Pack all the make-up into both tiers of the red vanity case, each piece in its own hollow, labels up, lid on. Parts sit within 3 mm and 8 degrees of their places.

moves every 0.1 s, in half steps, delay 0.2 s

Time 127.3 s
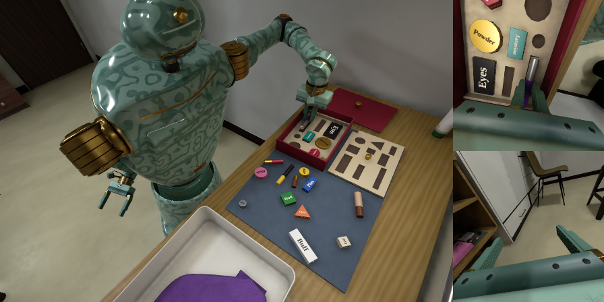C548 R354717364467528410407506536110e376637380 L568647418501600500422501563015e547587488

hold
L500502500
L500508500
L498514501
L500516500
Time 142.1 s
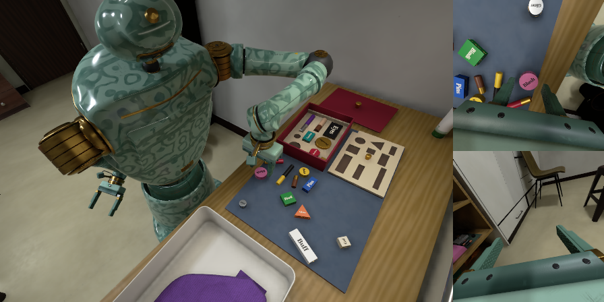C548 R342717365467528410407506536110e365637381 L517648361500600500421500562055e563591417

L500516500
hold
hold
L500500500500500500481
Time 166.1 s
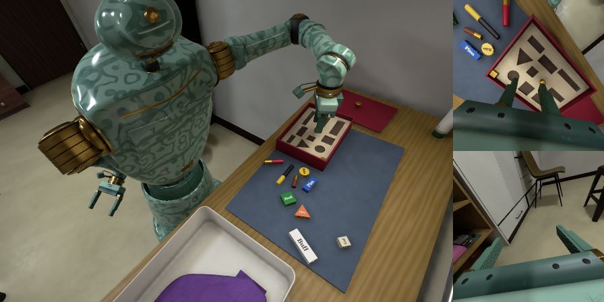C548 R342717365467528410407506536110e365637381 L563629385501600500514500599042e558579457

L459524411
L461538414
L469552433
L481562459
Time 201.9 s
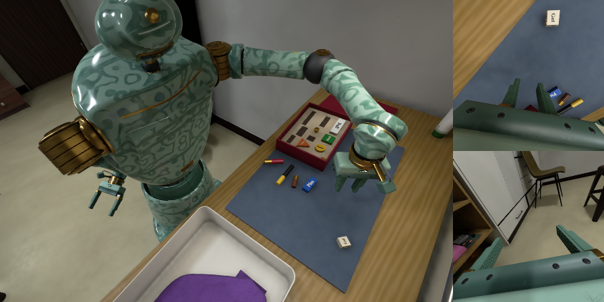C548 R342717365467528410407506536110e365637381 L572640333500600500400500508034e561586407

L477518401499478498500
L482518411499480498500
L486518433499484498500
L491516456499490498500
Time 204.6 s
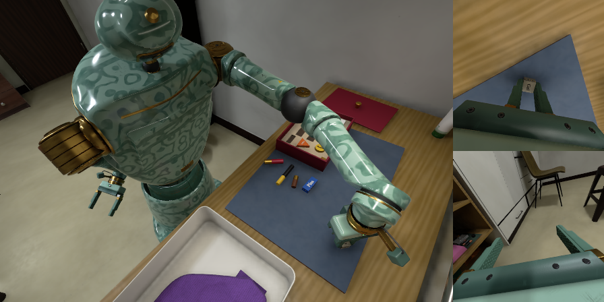C548 R342717365467528410407506536110e365637381 L564652304500600500401500483023e540593372

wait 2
L500484507
L501468517500496500500
L498454547500488500500
L497452578500482500500
L500456601500478500500
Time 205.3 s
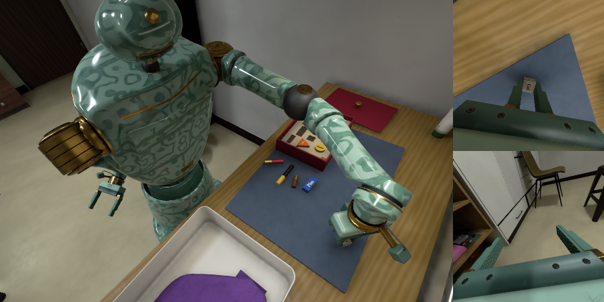C548 R342717365467528410407506536110e365637381 L565649305500600500402500482023e543591375

L497466611501474502500
L497476614502472503500
L498480615502472503500
L498482615501474502500
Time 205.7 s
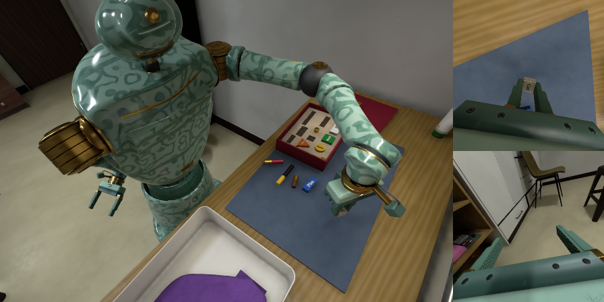C548 R342717365467528410407506536110e365637381 L564641324501600499405501468023e557588396

L498482615501474502500
L498482615501472502500
L498482615501472502500
L498484615501472502500
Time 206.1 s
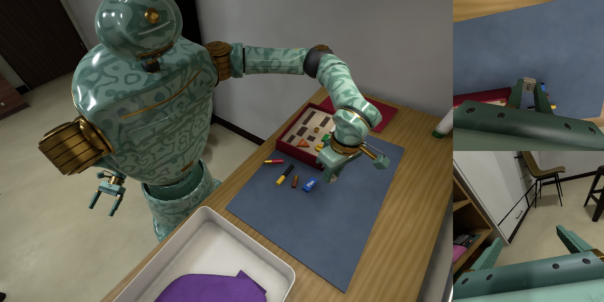C548 R342717365467528410407506536110e365637381 L564636350501600499414500448023e564587426

L498486612501474502500
L498492615501472502500
L498498612501474502500
L497516598503476500500
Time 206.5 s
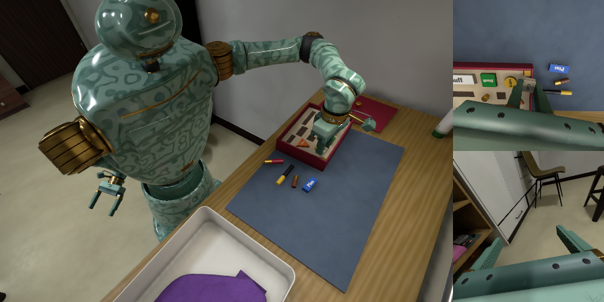C548 R342717365467528410407506536110e365637381 L564634370500600499425499434023e563587443

L499532574503482500500
L499538541501490502500
L499530516
L500516503
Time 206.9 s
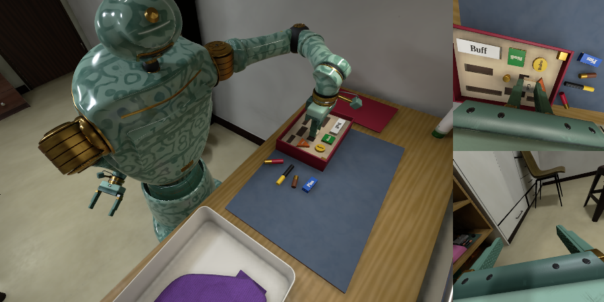C548 R342717365467528410407506536110e365637381 L564638392500600500437500422023e555588464

hold
L500500500
hold
hold
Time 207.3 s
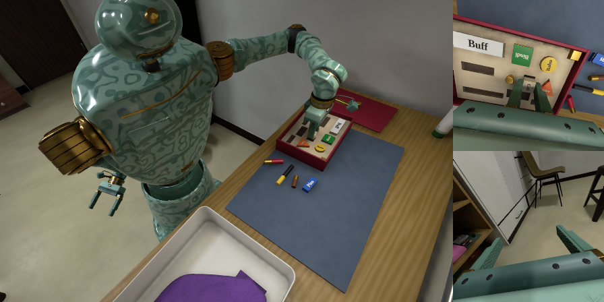C548 R342717365467528410407506536110e365637381 L564641392500600499438499422023e555588465

L500504500
L500510500
L500514500
L498516501
L498514501
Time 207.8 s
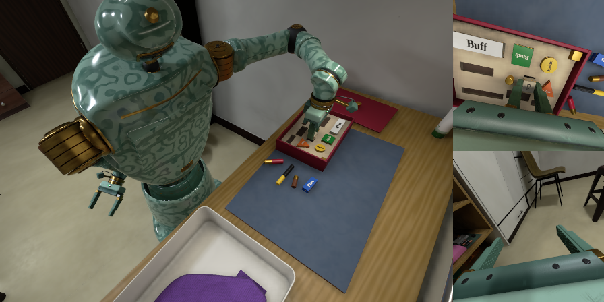C548 R342717365467528410407506536110e365637381 L564642392500600499437499422023e555589465

L500510500
L500504500
hold
hold
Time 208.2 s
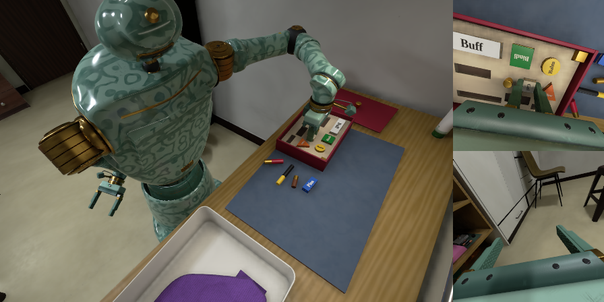C548 R342717365467528410407506536110e365637381 L564645392500600500438499422023e555590465

hold
hold
L497500500
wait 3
L500500500500500500510
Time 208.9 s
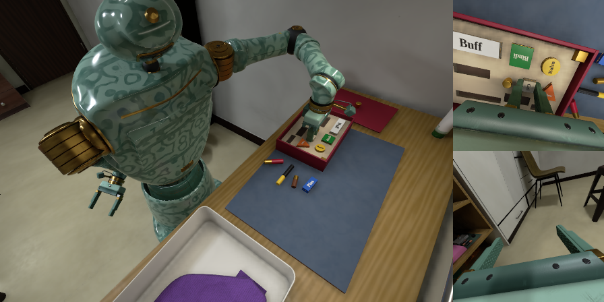C548 R342717365467528410407506536110e365637381 L564645392500600499438500422023e555590465

L500500500500500500509
hold
hold
L500490500
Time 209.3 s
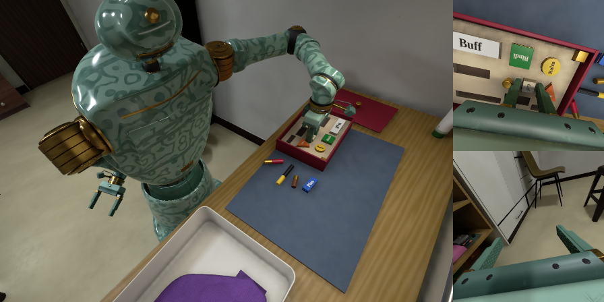C548 R342717365467528410407506536110e365637381 L564645392500600500438500422032e555590465

L500474500
L498458494500494500500
L495448484500484500500
L494452472500474500500
L492470466500466500500
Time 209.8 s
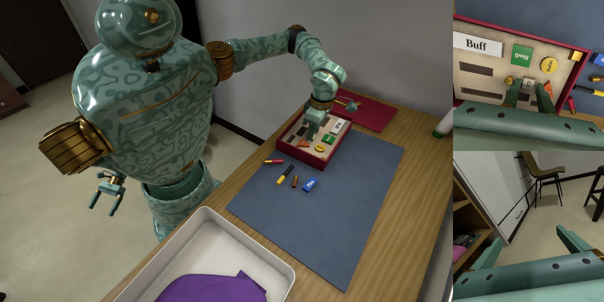C548 R342717365467528410407506536110e365637381 L564639392500600499440499420032e556588463

L491486462500462500500
L490496460500462500500
L490502460502462499500
L490504460500462500500
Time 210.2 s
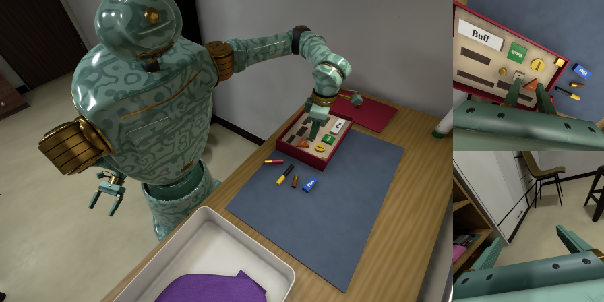C548 R342717365467528410407506536110e365637381 L562634384500600499461499408032e559588455

L492504460500462500500
L492504460500462500500
L490504460500462500500
L490506460500462500500
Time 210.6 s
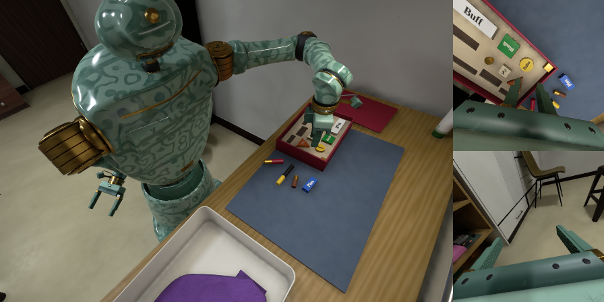C548 R342717365467528410407506536110e365637381 L560634377500600500485500401032e561590449

L490504460500462500500
L490504460500462500500
L491504462500462500500
L491506462499462498500
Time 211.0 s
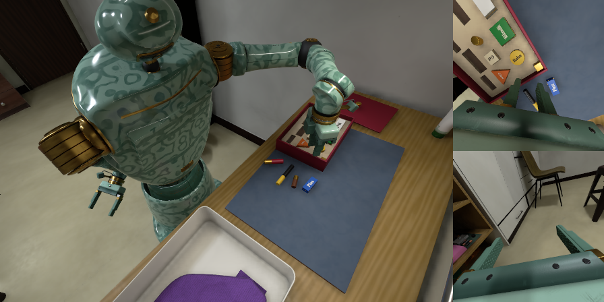C548 R342717365467528410407506536110e365637381 L558636369500600500512500401032e563592440

L491506459499462498500
L491506459500462500500
L490508460500462500500
L491512462500462500500
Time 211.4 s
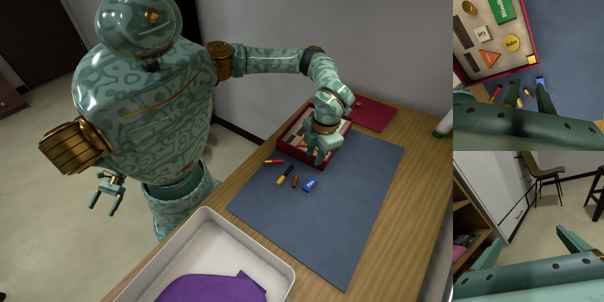C548 R342717365467528410407506536110e365637381 L556637360500600500539499408032e563595431

L492520463500464500500
L492532466499468498500
L493538475499476498500
L496534485
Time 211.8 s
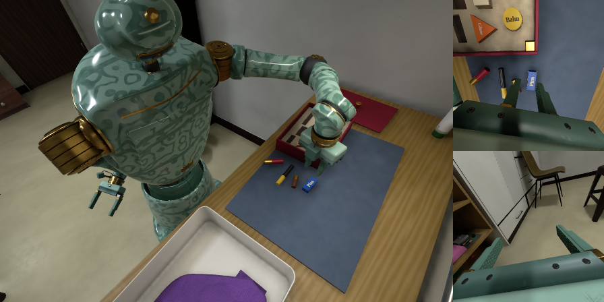C548 R342717365467528410407506536110e365637381 L555640352500600500563500422032e563598423

L499522496498496501500
hold
hold
hold
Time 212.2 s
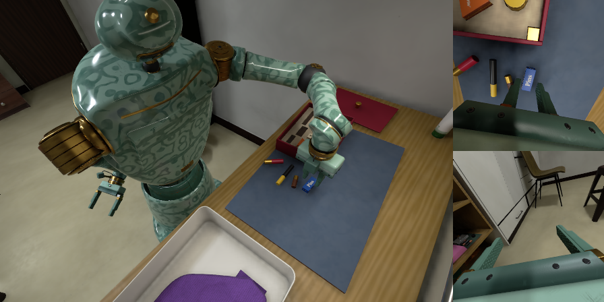C548 R342717365467528410407506536110e365637381 L554647348500600500571500429032e562603420

L500500500
L500506500
L500514500
L498522501502498499500
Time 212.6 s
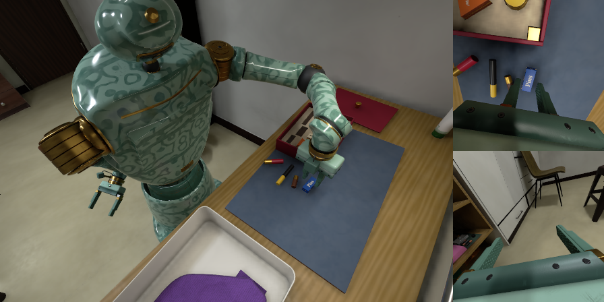C548 R342717365467528410407506536110e365637381 L554647349500600499571500430032e562604420

L498526501
L500522500
hold
hold
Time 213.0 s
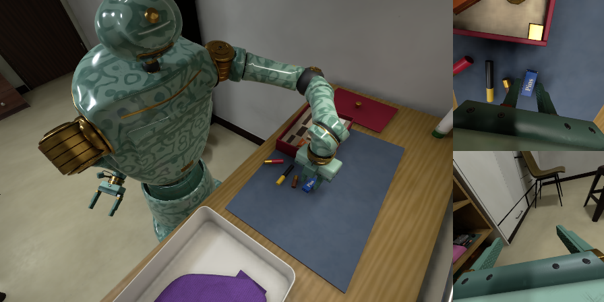C548 R342717365467528410407506536110e365637381 L554652349500600500572500430032e561606420

hold
L498498501498500501485
hold
L498500501500500500500
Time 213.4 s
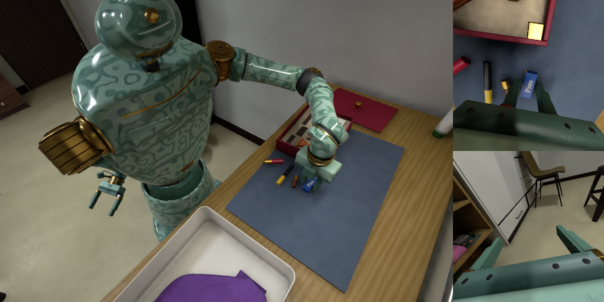C548 R342717365467528410407506536110e365637381 L554652349500600500572500430029e561606420

hold
L500500500500500500494
hold
hold
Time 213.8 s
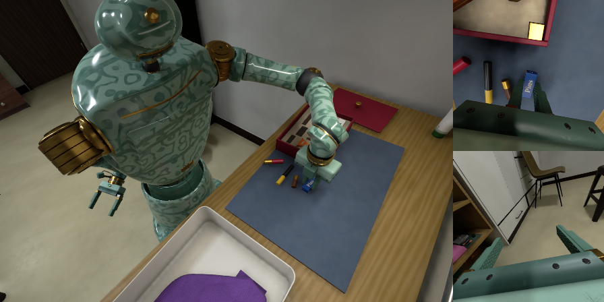C548 R342717365467528410407506536110e365637381 L554652349500600500572500430021e561607420

L500484500
L501464502
L505438509
L510426523
L522432551500498500500
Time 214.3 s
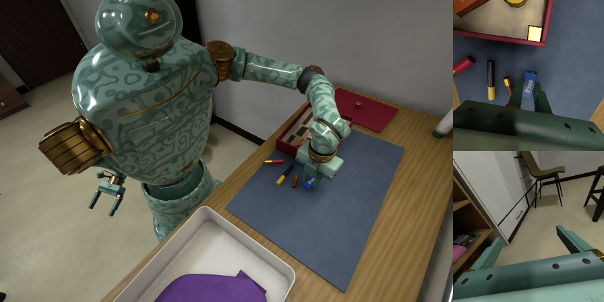C548 R342717365467528410407506536110e365637381 L554646349500600499572500430021e562603421

L533450578500494500500
L534466600
L526480606503494500500
L515490612503494500500
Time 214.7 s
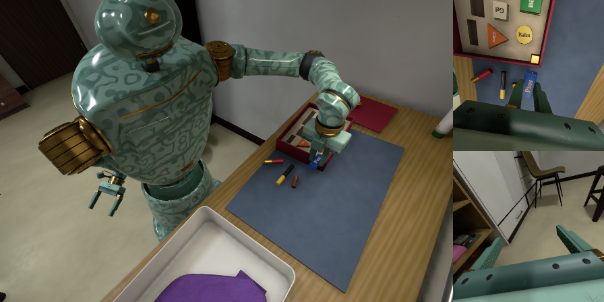C548 R342717365467528410407506535110e365637381 L559635361500600499573499432021e563597430

L505496612501494502500
L492502615500494500500
L483508609500494500500
L480520591501494502500
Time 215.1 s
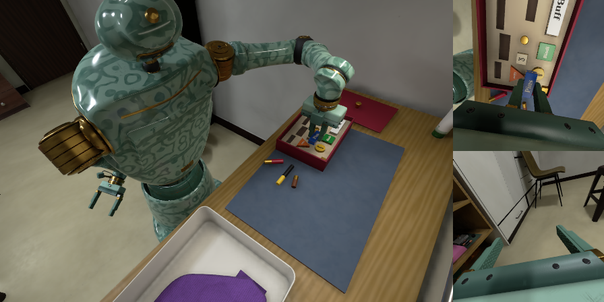C548 R342717365467528410407506536110e365637381 L562633387500600499576499435021e558593458

L478532570
L485534539501498502500
L494528515
L500518503
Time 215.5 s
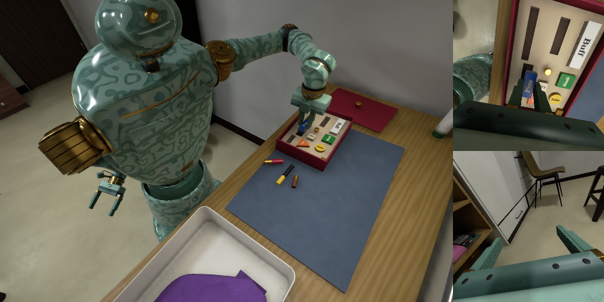C548 R342717365467528410407506536110e365637381 L558639402500600499578500438021e549590474

hold
hold
hold
L500504500
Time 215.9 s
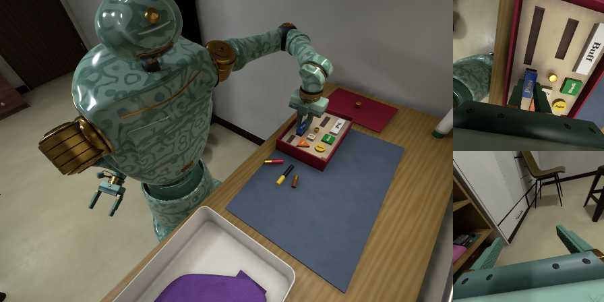C548 R342717365467528410407506536110e365637381 L558641402500600499578500438021e549590474

L500508500
L500514500
L500516500
L500514500
L498508501
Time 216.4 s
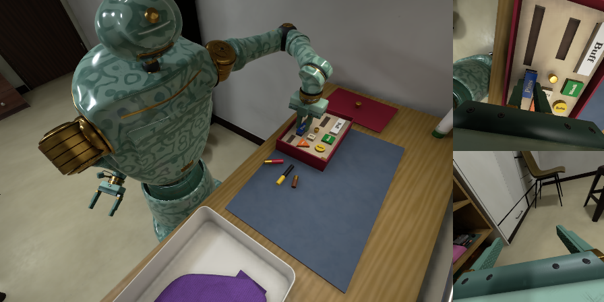C548 R342717365467528410407506536110e365637381 L558644402500600499578500438021e549591474

hold
L500500500
hold
hold
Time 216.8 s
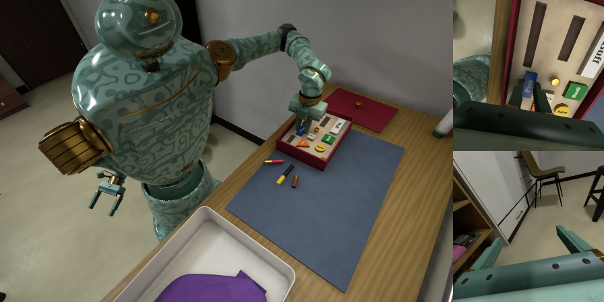C548 R342717365467528410407506536110e365637381 L558645402500600499578500438021e549591474

L499500498500500500510
hold
L500496500
L498482501
L496464498499502498500
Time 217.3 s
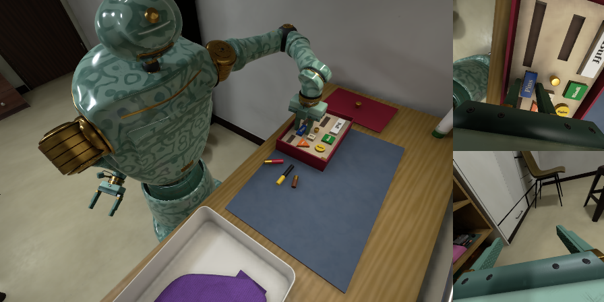C548 R342717365467528410407506536110e365637381 L558645402500600500578500438031e549591474

L486452488500512500500
L476448475502522499500
L466462466502532499500
L458478459500538500500
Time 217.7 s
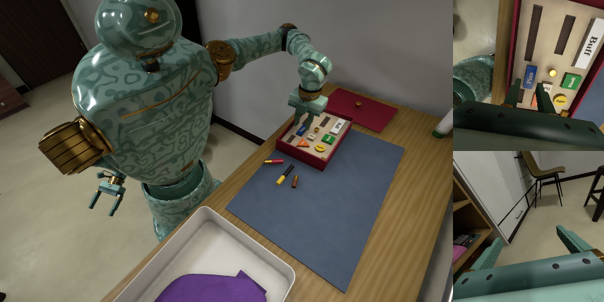C548 R342717365467528410407506536110e365637381 L556638401500600499575499434031e549590473

L457492457500540500500
L456500456500540500500
L457502457500538500500
L457504457501540502500
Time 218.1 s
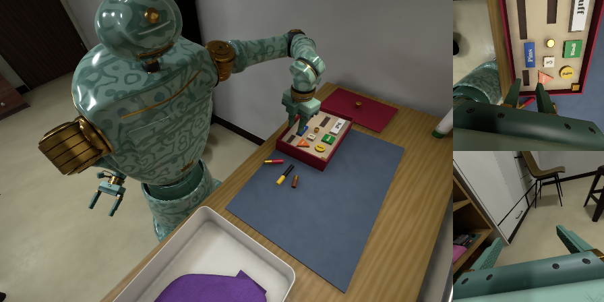C548 R342717365467528410407506536110e365637381 L547634391501600500552499414031e556593461

L457504457500540500500
L456506456498540501500
L456512456498540501500
L458522459500538500500
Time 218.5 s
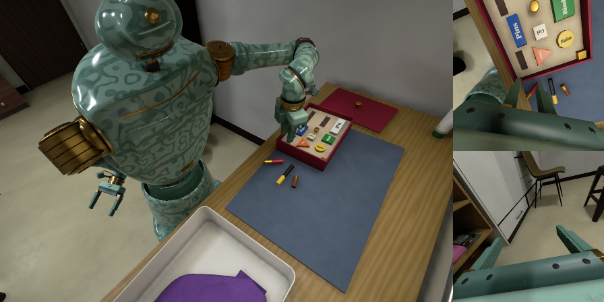C548 R342717365467528410407506536110e365637381 L539635383501600500529500404031e560595452

L462538464500534500500
L468550469500528500500
L481548482498516501500
L492536493
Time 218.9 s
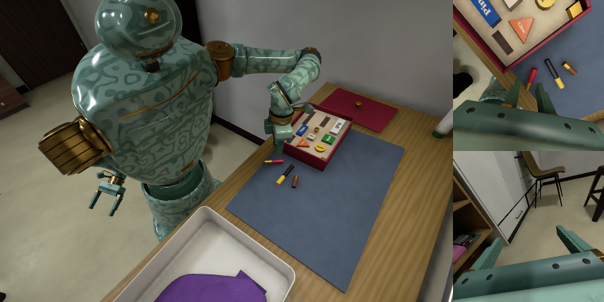C548 R342717365467528410407506536110e365637381 L530641375501600500503500400031e562599439

L498518501
L500506500500500500500
hold
L500498500
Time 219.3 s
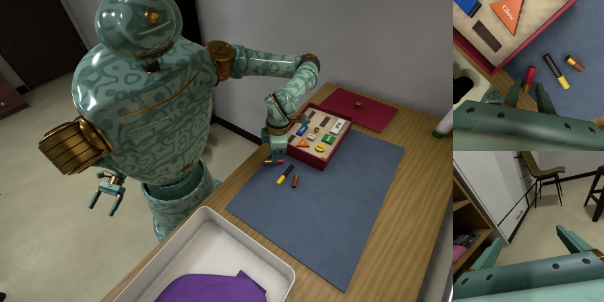C548 R342717365467528410407506536110e365637381 L529647373500600500498500400031e562603437

hold
hold
L500508500
L500518500
L498526501
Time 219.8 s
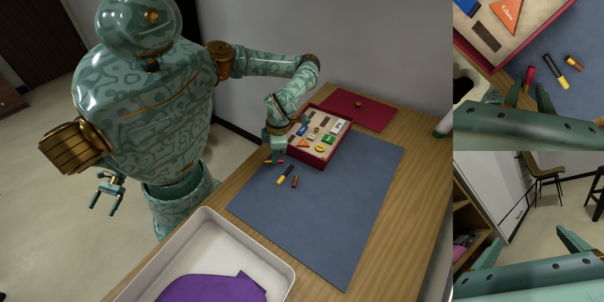C548 R342717365467528410407506536110e365637381 L529647373500600500498500400031e562603437

L498526501
L500516500
L500506500
hold
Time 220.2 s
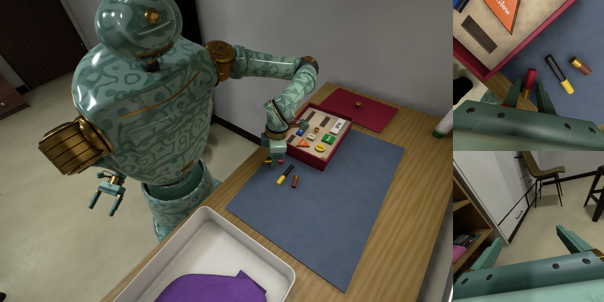C548 R342717365467528410407506536110e365637381 L529652373500600500498500400031e561605438

hold
L500498500500500500481
hold
hold
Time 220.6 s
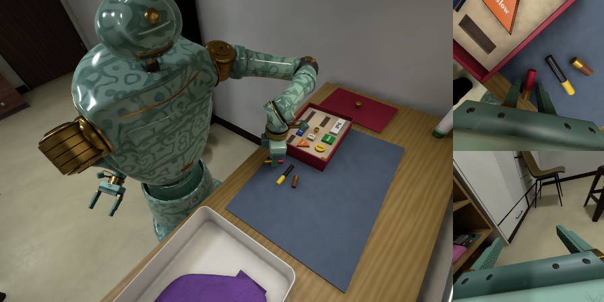C548 R342717365467528410407506536110e365637381 L529653373500600500498500400031e561606438

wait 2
L498500501500502500494
hold
L498498501500500500500
hold
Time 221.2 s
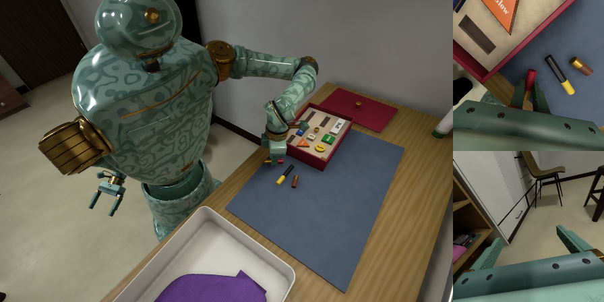C548 R342717365467528410407506536110e365637381 L529653373500600500497500400016e561606438

L500496500
L500484500
L500466500
L504442502500498500500
L512426509500494500500
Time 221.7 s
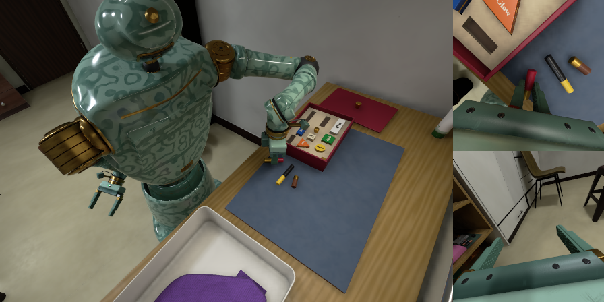C548 R342717365467528410407506536110e365637381 L529650373500600500497500400016e561605438

L532430526500484500500
L555446541500472500500
L569468553500464500500
L574484557502462499500
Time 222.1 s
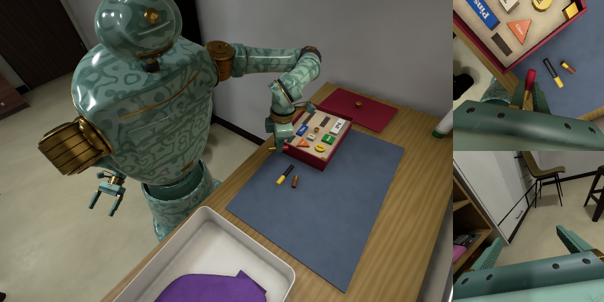C548 R342717365467528410407506536110e365637381 L535636378500600499509499400016e562596444

L575494558502462499500
L575500558500462500500
L575502558500462500500
L574502557502462499500
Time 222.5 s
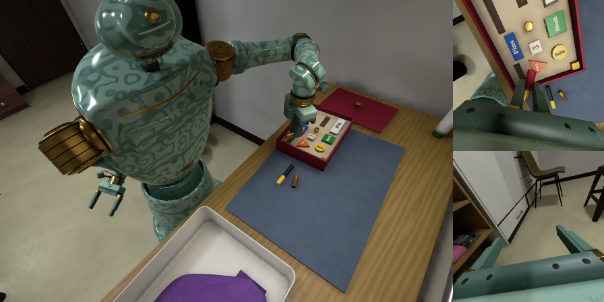C548 R342717365467528410407506536110e365637381 L549634388500600499532499405016e558593457

L574502557502462499500
L575504558502462499500
L575506558500462500500
L573510555499464498500
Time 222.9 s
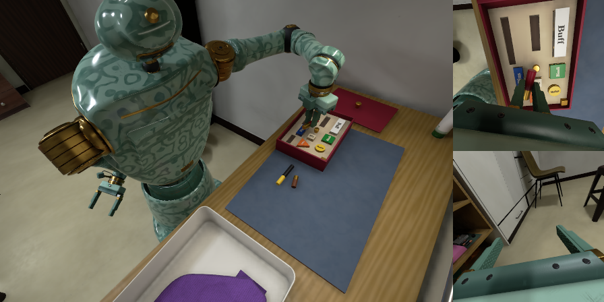C548 R342717365467528410407506536110e365637381 L567635402499600500560500420016e550590472

L565516548500468497500
L550520539502474499500
L530524522502484499500
L510524507
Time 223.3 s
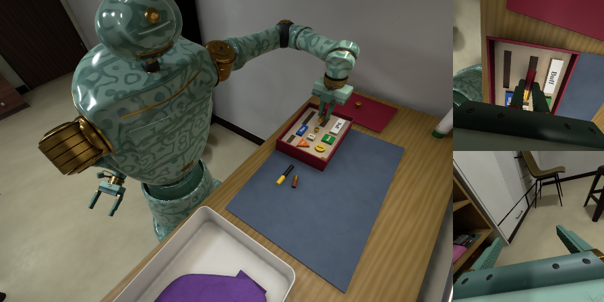C548 R342717365467528410407506536110e365637381 L579637411500600499575500434016e547588476

L500516500
hold
hold
L498500501
